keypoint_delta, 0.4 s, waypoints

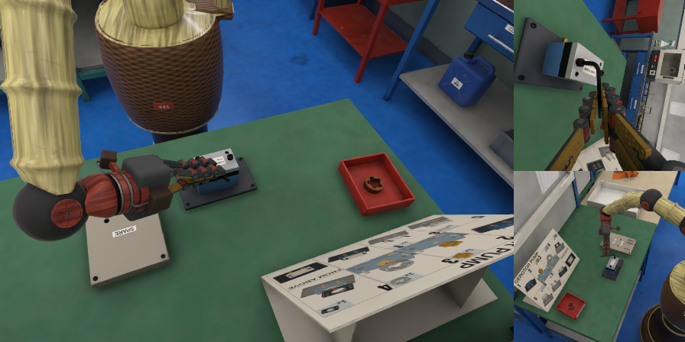R -63 499 370, 62 50 60, 31 -87 39, 5. Base. Camera 619, 4 80 60, 100 -5 0

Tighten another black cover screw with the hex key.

R473500511528498465528507459 B500500500
